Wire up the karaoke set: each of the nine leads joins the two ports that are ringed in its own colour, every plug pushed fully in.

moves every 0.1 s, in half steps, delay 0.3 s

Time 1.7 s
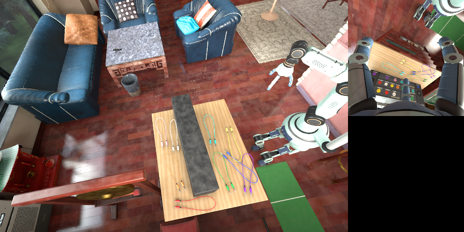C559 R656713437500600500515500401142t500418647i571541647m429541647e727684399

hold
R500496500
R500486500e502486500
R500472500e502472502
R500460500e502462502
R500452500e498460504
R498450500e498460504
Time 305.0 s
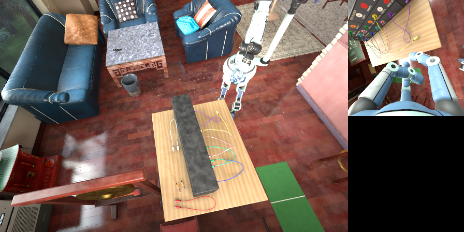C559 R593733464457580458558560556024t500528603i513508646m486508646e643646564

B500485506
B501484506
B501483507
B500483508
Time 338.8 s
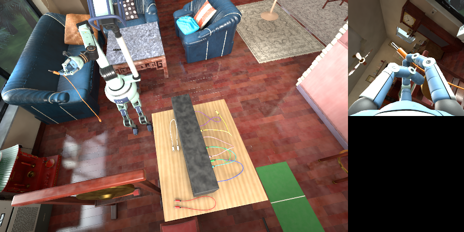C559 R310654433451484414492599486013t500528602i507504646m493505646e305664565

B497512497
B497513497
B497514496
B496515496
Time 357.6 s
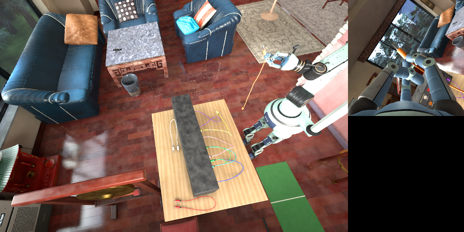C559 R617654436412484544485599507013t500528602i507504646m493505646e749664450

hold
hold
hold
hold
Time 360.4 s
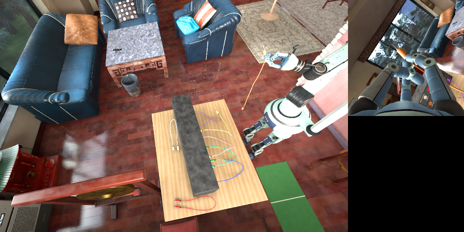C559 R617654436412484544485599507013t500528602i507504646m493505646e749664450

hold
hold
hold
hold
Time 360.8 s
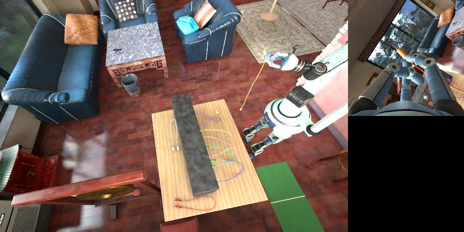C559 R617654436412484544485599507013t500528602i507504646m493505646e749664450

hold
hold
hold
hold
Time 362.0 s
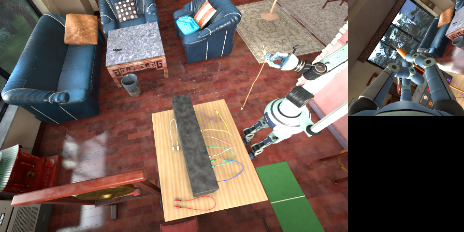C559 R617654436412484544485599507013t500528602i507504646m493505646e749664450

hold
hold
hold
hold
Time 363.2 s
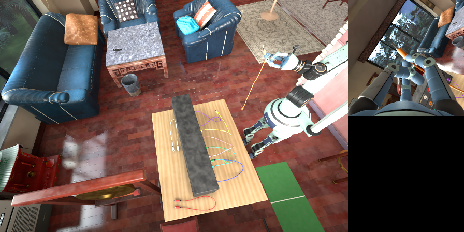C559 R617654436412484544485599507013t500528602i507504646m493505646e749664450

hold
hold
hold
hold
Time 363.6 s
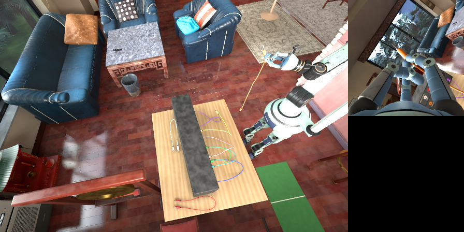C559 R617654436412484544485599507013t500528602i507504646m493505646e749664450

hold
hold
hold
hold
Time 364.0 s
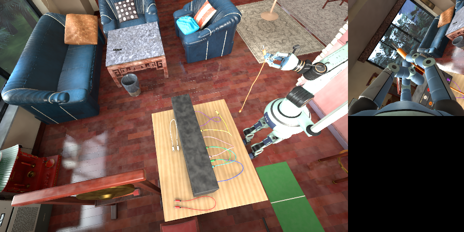C559 R617654436412484544485599507013t500528602i507504646m493505646e749664450

hold
hold
hold
hold
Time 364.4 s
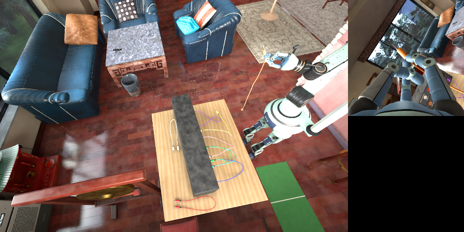C559 R617654436412484544485599507013t500528602i507504646m493505646e749664450

hold
hold
hold
hold
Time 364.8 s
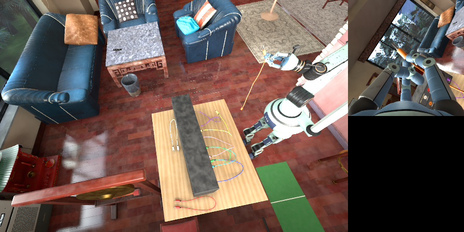C559 R617654436412484544485599507013t500528602i507504646m493505646e749664450

hold
hold
hold
hold
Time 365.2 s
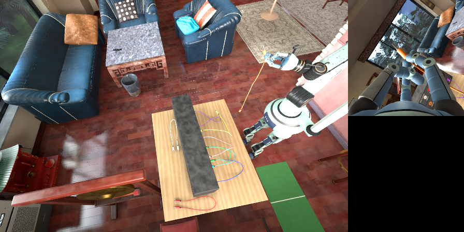C559 R617654436412484544485599507013t500528602i507504646m493505646e749664450

hold
hold
hold
hold
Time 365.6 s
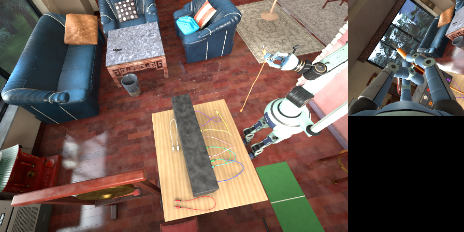C559 R617654436412484544485599507013t500528602i507504646m493505646e749664450

hold
hold
hold
hold
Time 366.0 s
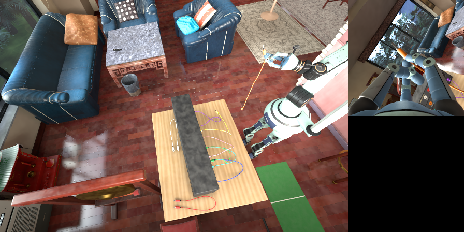C559 R617654436412484544485599507013t500528602i507504646m493505646e749664450

hold
hold
hold
hold
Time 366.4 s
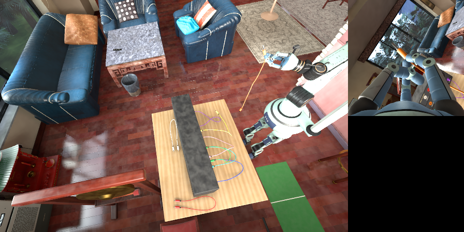C559 R617654436412484544485599507013t500528602i507504646m493505646e749664450

hold
hold
hold
hold
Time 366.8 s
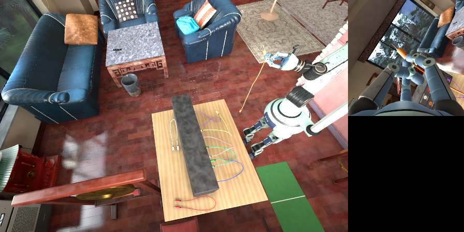C559 R617654436412484544485599507013t500528602i507504646m493505646e749664450

hold
hold
hold
hold
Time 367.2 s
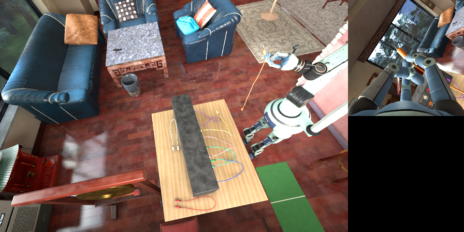C559 R617654436412484544485599507013t500528602i507504646m493505646e749664450

hold
hold
hold
R499500494500498500500
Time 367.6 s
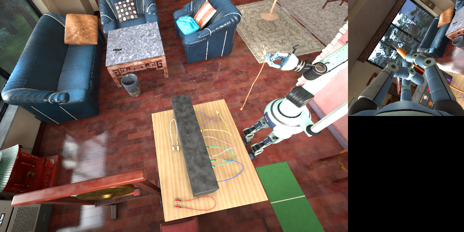C559 R617654436412484544485599507013t500528602i507504646m493505646e749664450

R498500488500496500500
R497500481500492500500
R498500475498490500500
R497500469498488500500
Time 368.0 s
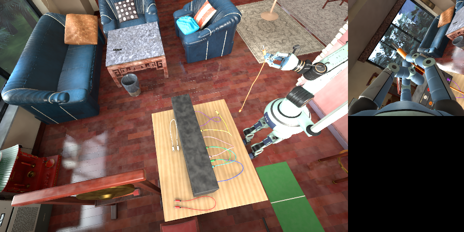C559 R617654435411484543485599507013t500528602i507504646m493505646e748664451

R493502465498486500500
R492502456500484500500
R494502448500482498500
R491502442500480498500
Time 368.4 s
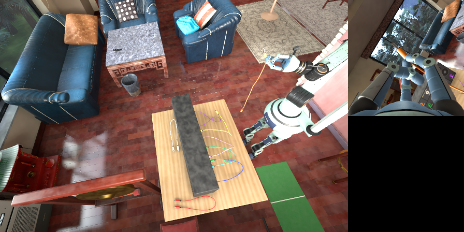C559 R616655429408484536485599504013t500528602i507504646m493505646e745664455

R489502438500480498500
R488502429501480496500
R488502421501478496500
R486502417503478496500
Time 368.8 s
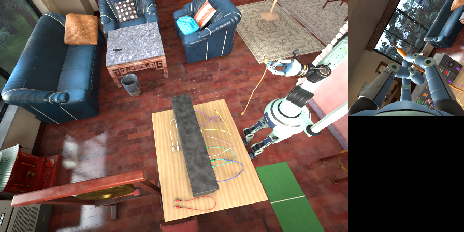C559 R614655417404486523486599502013t500528602i507504646m493505646e738662460

R485502411503480496500
R484502407503480494500
R484504407505482495500
R486504407505484497500
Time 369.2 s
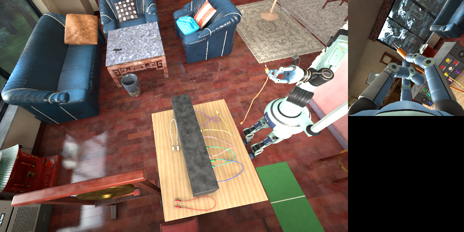C559 R611655399401489508489599501013t500528602i507504646m493505646e725658460

R488504407505484497500
R489506409505484497500
R489506409505486497500
R491506410505488497500
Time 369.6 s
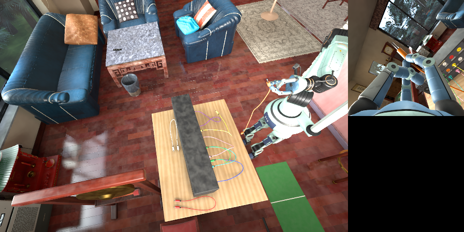C559 R607656378400492495492600503013t500528602i507504646m493505646e713653453

R493506410505488497500
R495508410504488499500
R495510412504488499500
R497510413504488499500
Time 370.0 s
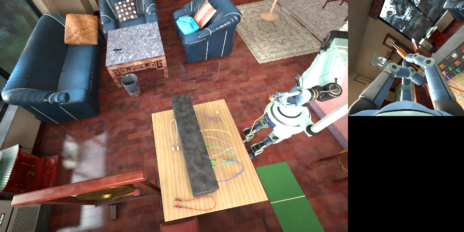C559 R605658358401496486495600506013t500528602i507504646m493505646e704649442

R499510413502490498500
R500514421502492498500
R500520433504492499500
R502524446505492497500
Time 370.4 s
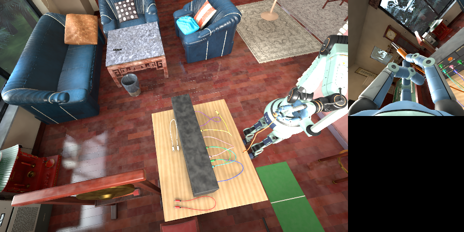C559 R604660338403498477496600509014t500528602i507504646m493505646e697647429

R503526454505494495500
R501530464507494495500
R498536473509496495500
R496540485509496493500
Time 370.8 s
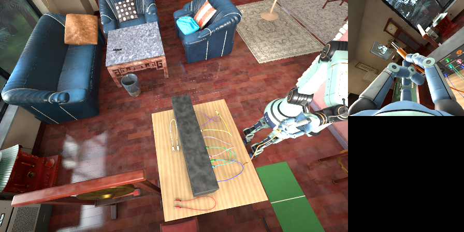C559 R604664324404501473498599512013t500528602i507504646m493505646e693647419

R497542493509498491500
R497544506511498492500
R496548516512500490500
R492554527512500490500
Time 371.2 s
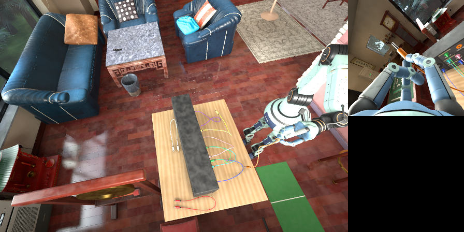C559 R604672319405507470502598518013t500528602i507504646m493505646e691647416

R491558535512502488500
R489560545514504486500
R486566552515504484500
R485566558515506484500
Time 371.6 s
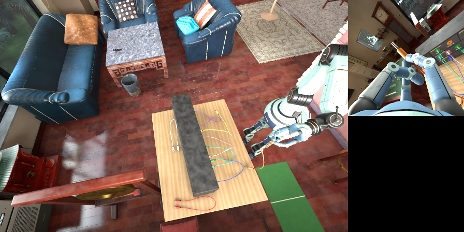C559 R603684323406517471509596526013t500528602i507504646m493505646e692647417

R485566558515506484500
R483568558513506482500
R483568558511508481500
R481568558511510481500
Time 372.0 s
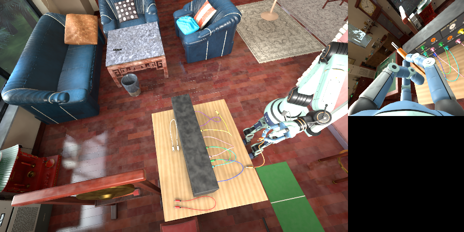C559 R600699335408530477521591536013t500528602i507504646m493505646e693647421

R481568556511510481500
R478570553511510479500
R474570553509510479500
R468568548507510481500
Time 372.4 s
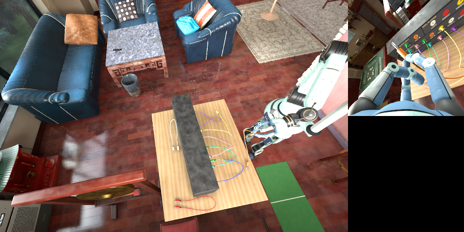C559 R596714347412544485535584542013t500528602i507504646m493505646e693647420

R467566544507512481500
R464566537507512483500
R463566533505510483500
R459566530503510482500
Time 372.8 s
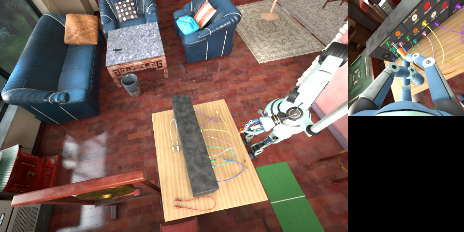C559 R590730359419558494550575544013t500528602i507504646m493505646e688648415

R458564526500510484500
R456562522500508486500
R453560517500508488500
R450556511500508490500
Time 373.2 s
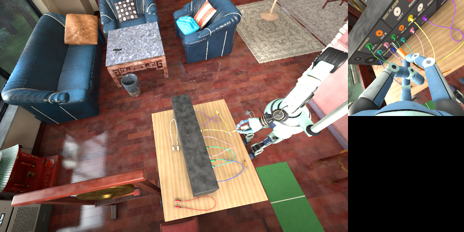C559 R582745366427568502563566541013t500528602i507504646m493505646e678651408

R448552506499506492500
R447548502497506493500
R448546498
R450542494498504498500
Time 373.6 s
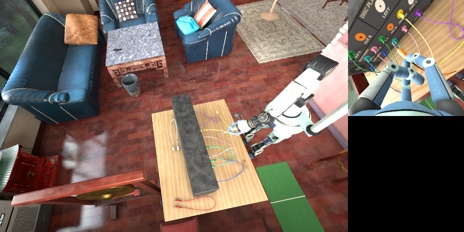C559 R571758369434575506571560537013t500528602i507504646m493505646e665656402

R454536495498504498500
R458532496496502499500
R460528496
R464522497498502500500
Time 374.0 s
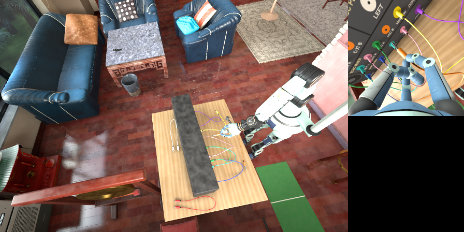C559 R560768369437577507574558533013t500528602i507504646m493505646e654664397

R470518496
R475514494500502502500
R479510495
R482508497
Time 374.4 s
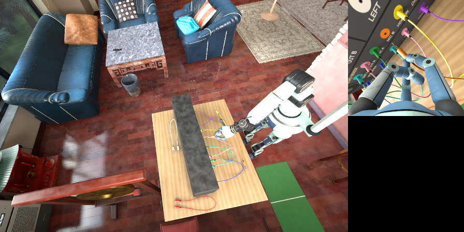C559 R551774368437578507575558531013t500528602i507504646m493505646e647669395

R486506498498500502500
R488506498
R492504499
hold
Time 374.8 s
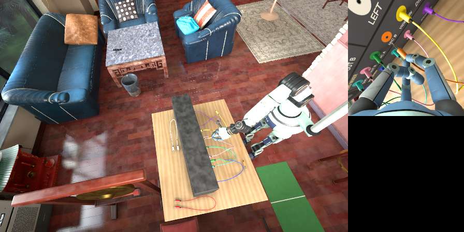C559 R547776367437577507575559530013t500528602i507504646m493505646e644672394

hold
hold
R488498498499502504500
R476498496499502506500
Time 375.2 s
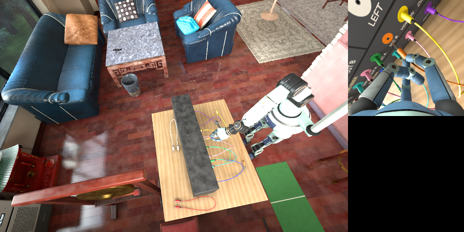C559 R545777367436577507575559530013t500528602i507504646m493505646e643673394

R479500495499502504500
R486500498
R486498498
R484498498
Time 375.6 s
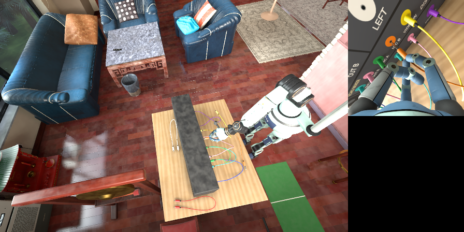C559 R542777366434575507573561529013t500528602i507504646m493505646e641675393

R488500498
R494500499
R498500500
Rt500500499m514499493
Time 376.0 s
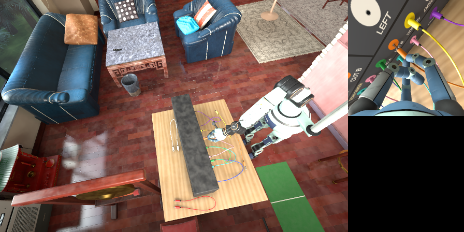C559 R539776366434575507573562529014t500528602i507504646m493505646e640676393

hold
Rt500500501
R498500500m515498492
R492500499
R484500498
